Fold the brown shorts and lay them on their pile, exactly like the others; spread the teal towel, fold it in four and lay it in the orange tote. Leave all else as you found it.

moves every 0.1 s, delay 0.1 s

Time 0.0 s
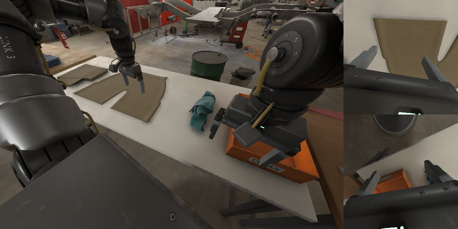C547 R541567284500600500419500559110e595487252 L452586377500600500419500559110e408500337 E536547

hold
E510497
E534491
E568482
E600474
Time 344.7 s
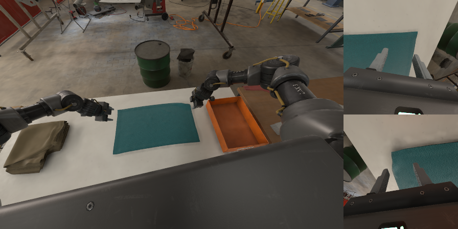C558 R538667378487594533512534407059e597569338 L400665352503592538498462592060e365574280 E488558

R499499507 L500499506500494498500
L500499502500498499500
hold
R500500499
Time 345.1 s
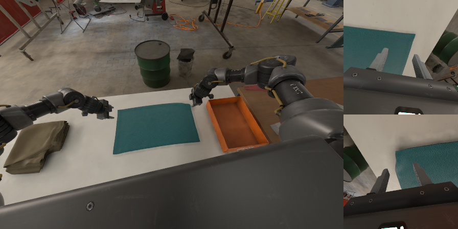C558 R537667382487594533512534407059e595569338 L400665355503593538486463592060e367575282 E488558

hold
B503500500
B514500500
B530500500
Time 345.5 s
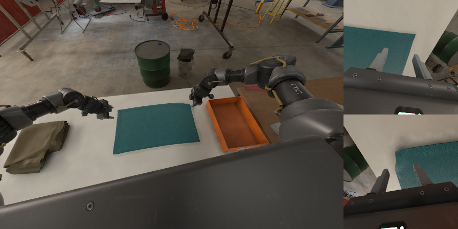C558 R537667382487594533512534407059e595569339 L400665355503593538486463592060e367575282 E488558

B543500500
B549500500
B548500500
B540500500
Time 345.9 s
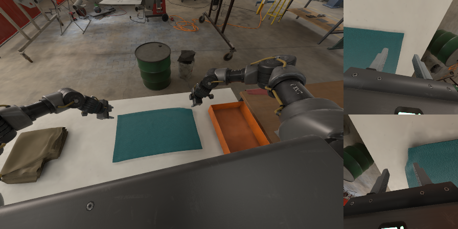C558 R537667382487593533512535407059e595569339 L400665355503592538486463592060e367575282 E488558

B525500500
hold
hold
hold
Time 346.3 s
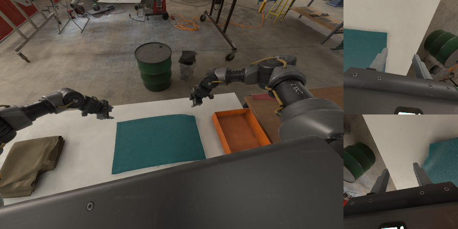C559 R538668379487594532512533406059e597569334 L400666353503593537486464592060e367575277 E488558

hold
hold
hold
hold
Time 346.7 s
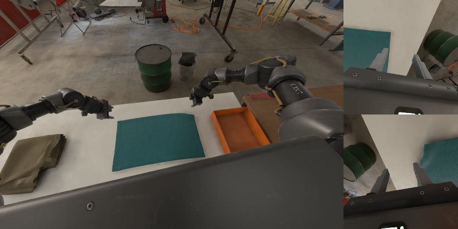C558 R537667383487593533512535407059e595569341 L399664356502592538486462592060e366575284 E488558

hold
hold
hold
R501504494496500500500 L501505500497500499497
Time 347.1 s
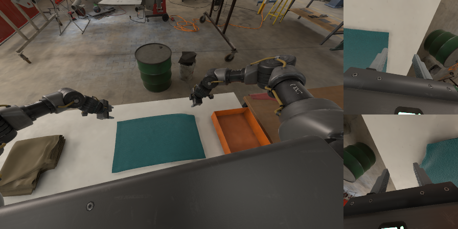C558 R537667382487594533512534407059e595569339 L400665355503593538486463592060e367575282 E488558

R501511490492499499497 L501514502492500498495
R502517483487499498500 L502521501487500498500
R503521478484498498500 L503525498485500498497
R504523476482498498500 L504527496483501497500
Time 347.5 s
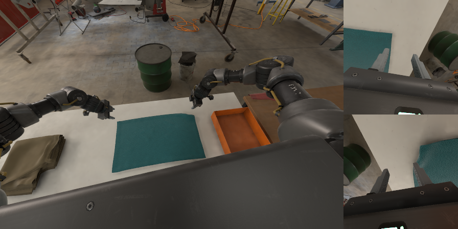C558 R538671377488596524513525404059e594570338 L400669355505596529485472595055e371576286 E488558

R503524479481498498494 L503528495483501496500
R502525484482499498500 L503529496483500497500
R501527490484499499500 L502531496484500497500
R501529495490499499500 L501530498e553518523
